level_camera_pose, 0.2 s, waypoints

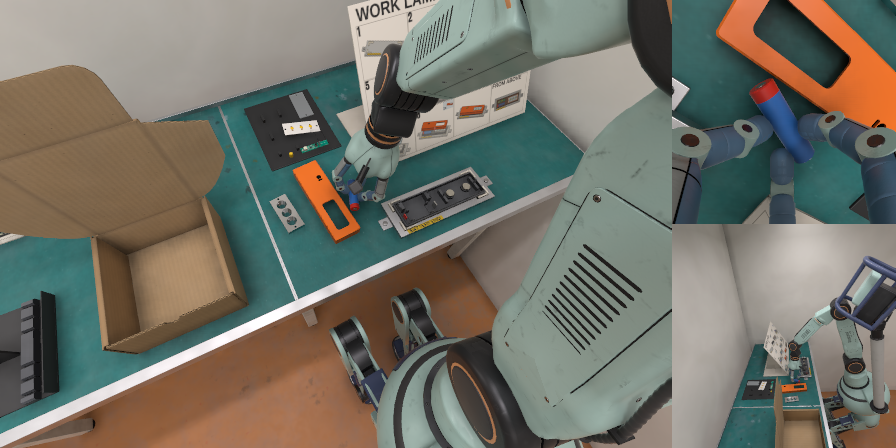R 41 513 342, -21 98 -2, -58 -11 81, 20, tips 0 -18 146, 17 10 147, -15 7 145. Base. Head -25 63. Camera 547, 0 89 45, 100 0 0
R510628335479598498442489581020t500500500i500500500m500500500 B500500500 E500500

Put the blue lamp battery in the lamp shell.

R511625335479598498442489581005t500503499i494496497m503500499
